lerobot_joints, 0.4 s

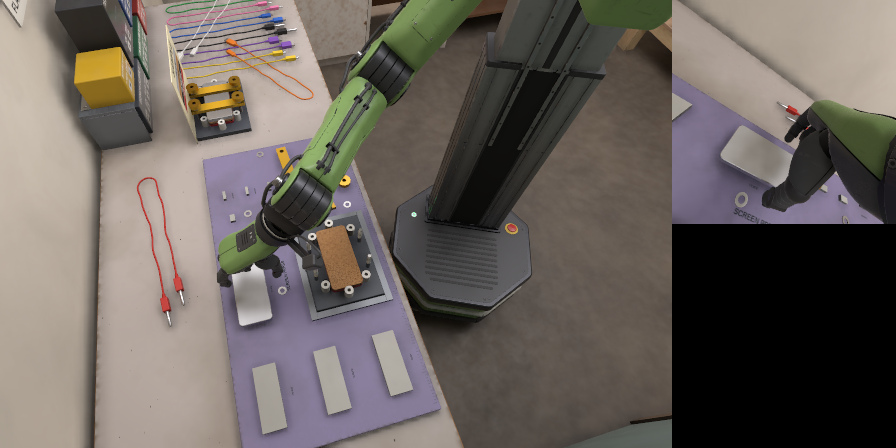R joints 24 35 67 -74 58, 535 -537 58, -1 -2 -100, 38 -92 1, 49, tips 15 3 124, 15 90 126, 7 43 74, -10 40 66. Torso joints 804. Base. Camera 791 -344 728, -50 -8 -86, -17 99 1
{"j1.pos": 23.7, "j2.pos": 35.0, "j3.pos": 67.5, "j4.pos": -74.2, "j5.pos": 57.7, "grip.pos": 51, "thumb_x.pos": 14.7, "thumb_y.pos": 3.1, "thumb_z.pos": 124.3, "index_x.pos": 14.8, "index_y.pos": 90.3, "index_z.pos": 125.5, "middle_x.pos": 6.5, "middle_y.pos": 43.4, "middle_z.pos": 74.0, "ring_x.pos": -10.1, "ring_y.pos": 40.3, "ring_z.pos": 66.1, "t1.pos": 803.8, "forward.pos": 0.0, "left.pos": 0.0, "turn_left.pos": 0.0}

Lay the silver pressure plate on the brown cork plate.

{"j1.pos": 24.2, "j2.pos": 35.0, "j3.pos": 65.6, "j4.pos": -72.1, "j5.pos": 56.8, "grip.pos": 51, "thumb_x.pos": 14.8, "thumb_y.pos": 3.1, "thumb_z.pos": 124.3, "index_x.pos": 14.8, "index_y.pos": 90.4, "index_z.pos": 125.5, "middle_x.pos": 6.6, "middle_y.pos": 43.7, "middle_z.pos": 73.4, "ring_x.pos": -10.1, "ring_y.pos": 40.3, "ring_z.pos": 66.1, "t1.pos": 803.8, "forward.pos": 0.0, "left.pos": 0.0, "turn_left.pos": 0.0}
